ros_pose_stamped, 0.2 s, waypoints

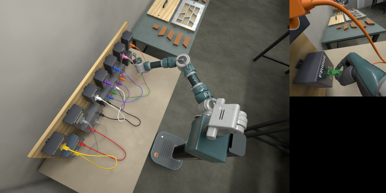R 692 -474 129, 72 -9 -69, -30 -94 -19, 0, tips 9 37 123, 16 58 126, 7 45 63, -10 43 56, -22 42 51. Base. Camera 377 266 1211, 7 -40 -91, -92 -37 9
pose: {position: {x: 0.6917, y: -0.4740, z: 0.1293}, orientation: {x: -0.901, y: 0.178, z: -0.395, w: 0.028}}
gripper: {position: 0.0000}
thumb: {thumb_x: 0.0092, thumb_y: 0.0370, thumb_z: 0.1228}
index: {index_x: 0.0159, index_y: 0.0577, index_z: 0.1261}
middle: {middle_x: 0.0067, middle_y: 0.0450, middle_z: 0.0625}
ring: {ring_x: -0.0105, ring_y: 0.0430, ring_z: 0.0556}
little: {little_x: -0.0221, little_y: 0.0420, little_z: 0.0506}
base: {forward: 0.0000, left: 0.0000, turn_left: 0.000}

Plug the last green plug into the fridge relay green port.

pose: {position: {x: 0.6968, y: -0.4705, z: 0.1291}, orientation: {x: -0.900, y: 0.177, z: -0.397, w: 0.030}}
thumb: {thumb_x: 0.0215, thumb_y: 0.0761, thumb_z: 0.1007}
index: {index_x: 0.0265, index_y: 0.0132, index_z: 0.0968}
middle: {middle_x: 0.0066, middle_y: 0.0451, middle_z: 0.0624}
ring: {ring_x: -0.0107, ring_y: 0.0432, ring_z: 0.0555}
little: {little_x: -0.0214, little_y: 0.0410, little_z: 0.0514}
base: {forward: 0.0001, left: 0.0000, turn_left: 0.001}
